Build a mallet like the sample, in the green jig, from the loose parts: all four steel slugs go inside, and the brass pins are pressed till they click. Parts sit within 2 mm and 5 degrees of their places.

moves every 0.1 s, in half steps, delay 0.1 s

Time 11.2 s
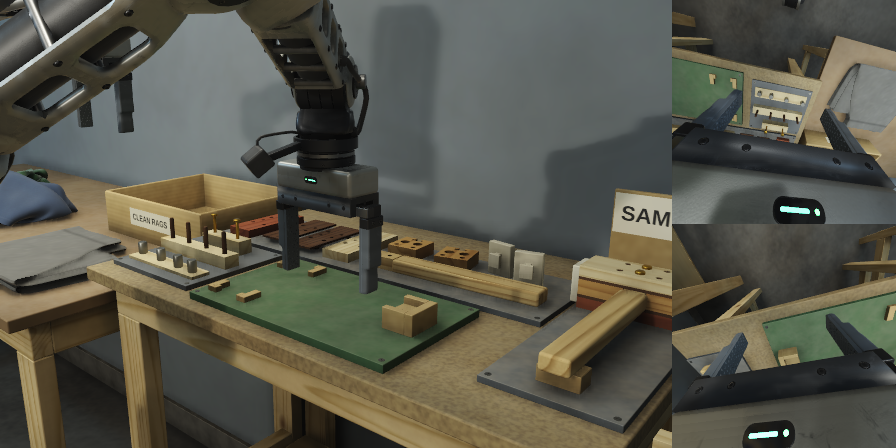C515 R498560424500600500427500568110e482479359 L415525495500600500427500568110e346485509

hold
R500494500
R500482500
R500474500
R500474500
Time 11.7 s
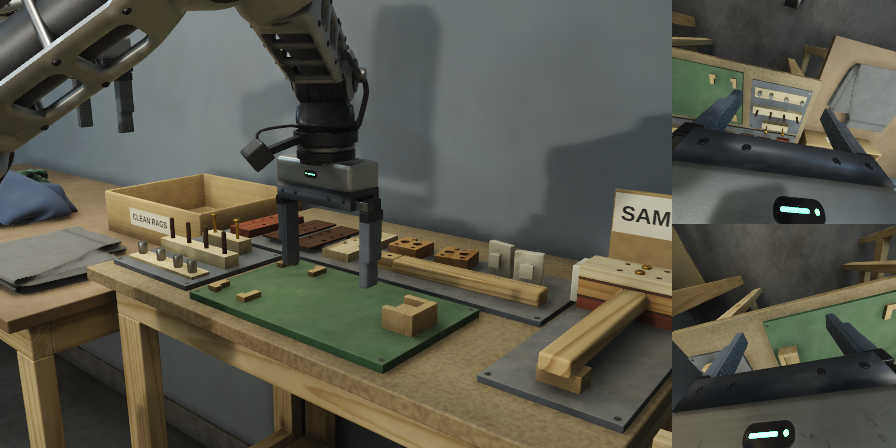C515 R498558424500600500427500568110e481478358 L415525495500600500427500568110e346485509

R500484500
R500492500
hold
hold
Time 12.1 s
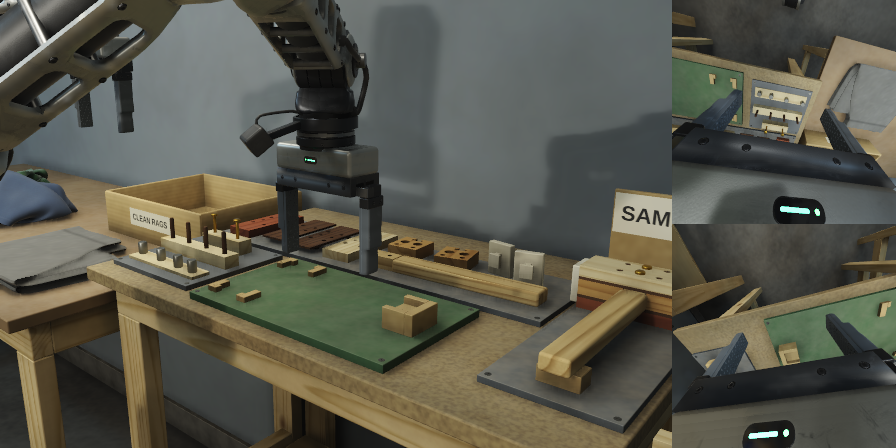C515 R498555424500600500427500568110e481477358 L415525495500600500427500568110e346485509

hold
B502500496
B506500485
B512500470
R503502499 B518499455
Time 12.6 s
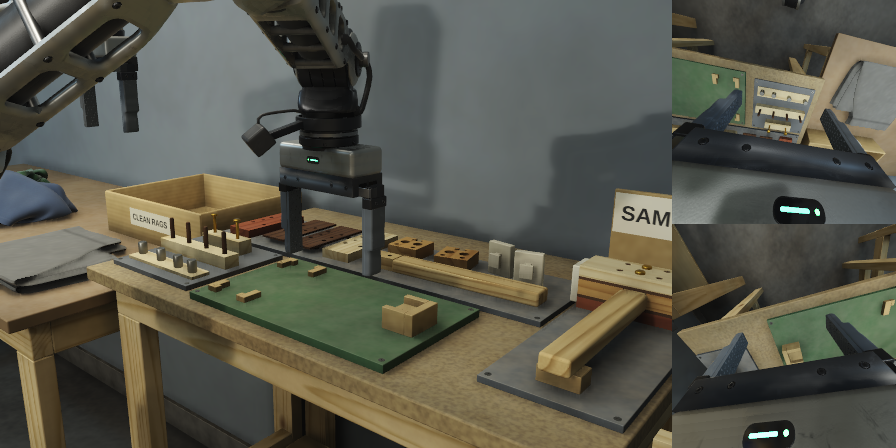C515 R500555421500600500429500570110e480477356 L419525495500600500429500570110e348485510

L504500500 B523499443
B526498434
R501500498 B528498429
L501500498 B529498427
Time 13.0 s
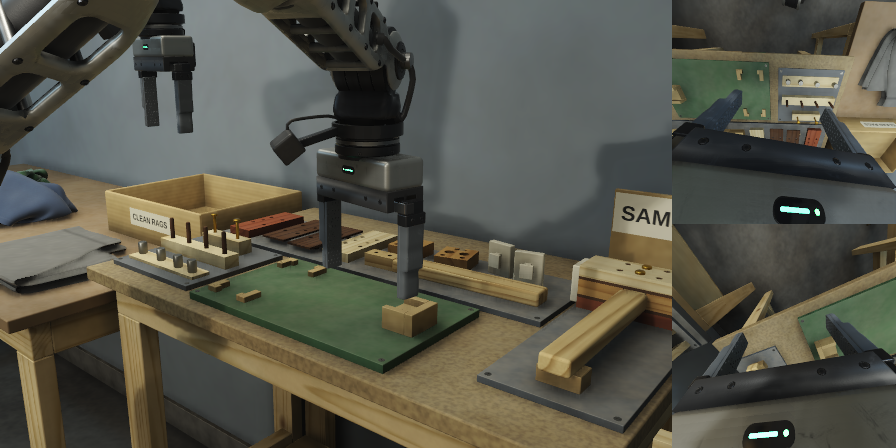C515 R510555405500600500442500582110e480477345 L443525491500600500442500582110e374485518

B528498428
B526498433
B523499441
B519499452
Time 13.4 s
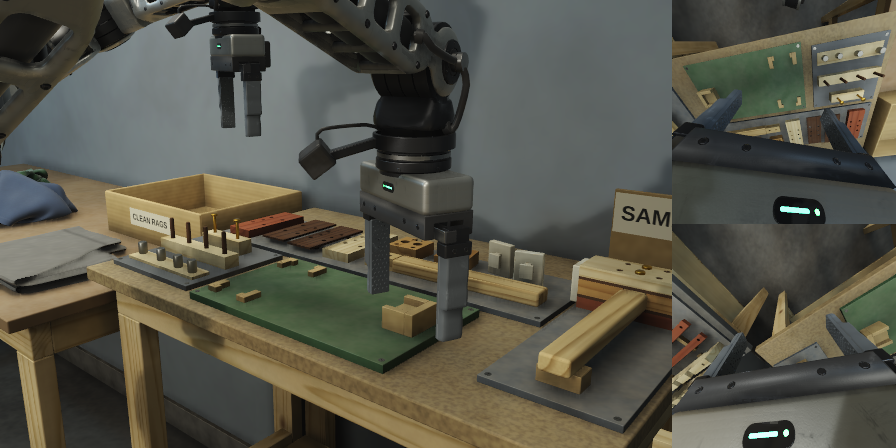C515 R518555383500600500460500592110e475477331 L470525481500600500460500592110e409485522

R499500502 B513500465
R499500502 L497500501 B507500480
L496500503 B503500496
R498498504 B505500513
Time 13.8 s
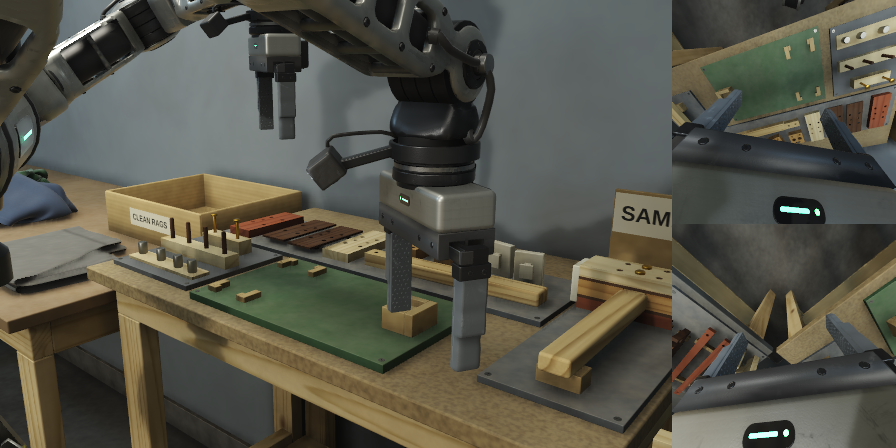C515 R520555373500600500469500595110e472477324 L481525476500600500469500595110e427485522

L499500502 B510500528
L501502503 B516500542
R503502504 B521501554
L499500502 B525502563
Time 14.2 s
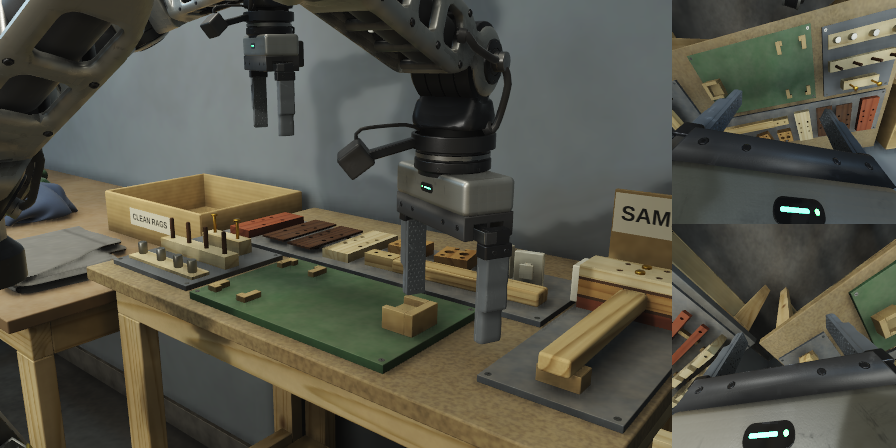C515 R527555387500600500460500592110e482477331 L478525485500600500460500592110e422485525

B527502570
L499500502 B528502573
B528502573
B527502570
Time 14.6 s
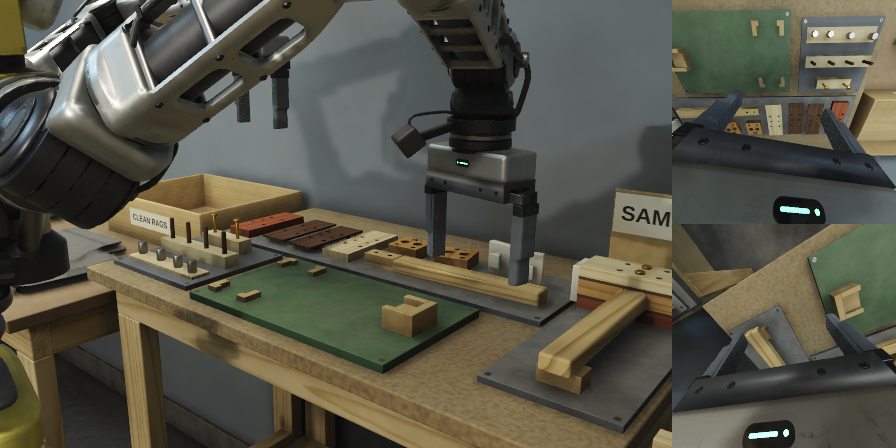C515 R539555421500600500442500581110e506477356 L471525507500600500442500581110e408485533

B524501564
B520501554
B516501542
B511500528
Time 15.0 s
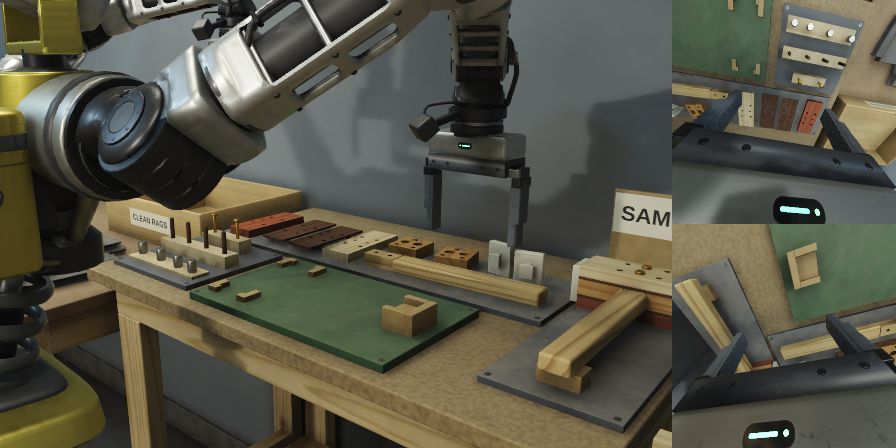C515 R544555450500600499428500570110e524477382 L462525523500600500428500570110e394485538

L501500498 B505500513
R500498496
R500498496 L502498496
hold
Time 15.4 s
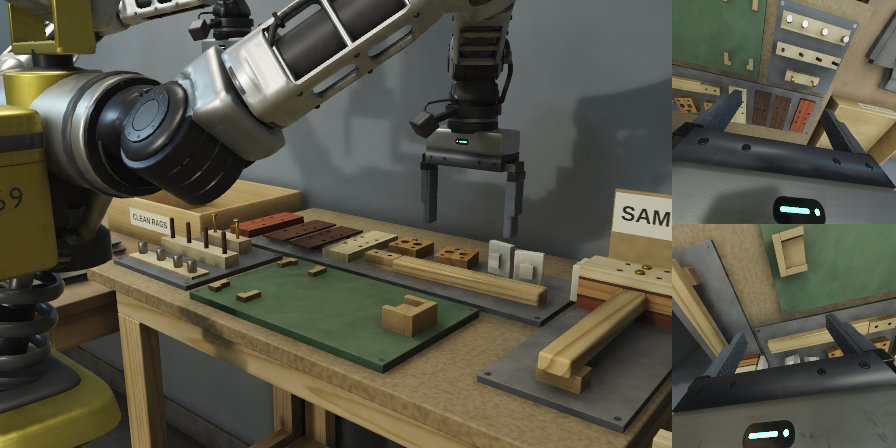C515 R545555456500600500426500567110e528477390 L460525526500600500426500567110e390485539

hold
hold
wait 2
R502500496500502500500
R506496492500504500500
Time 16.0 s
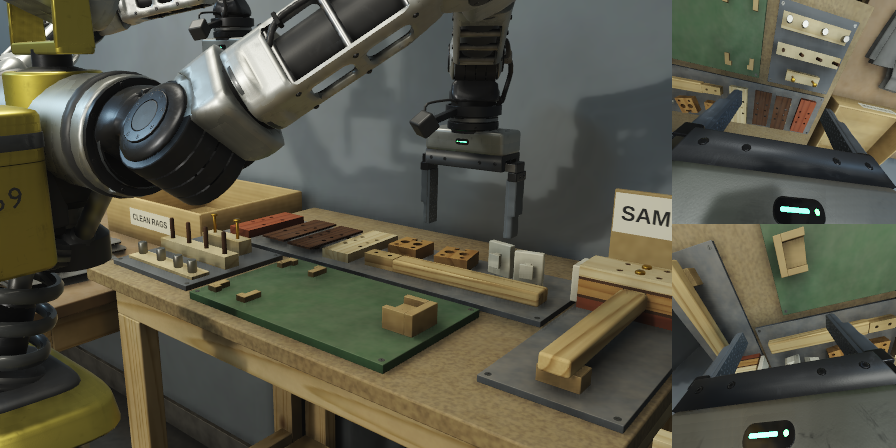C515 R545555456500600500426500567110e528477390 L460525526500600500426500567110e391485539

R509494486500508500500
R514492480500512500500
R517492473500516500500
R518490467502518501500e491496472
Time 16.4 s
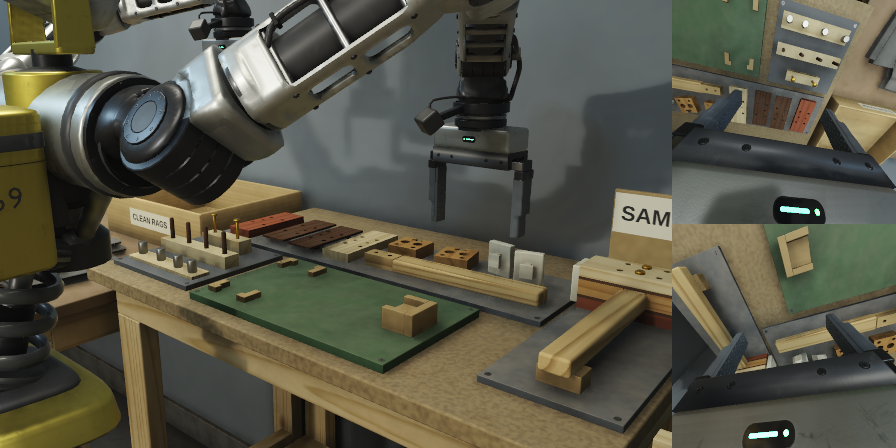C515 R547554453500600500431500572110e528477387 L460525526500600500426500567110e391485539

R519488460502522501500
R521486457501526503500
R521490450500528504500e490504460
R519492447502530505500e488506455
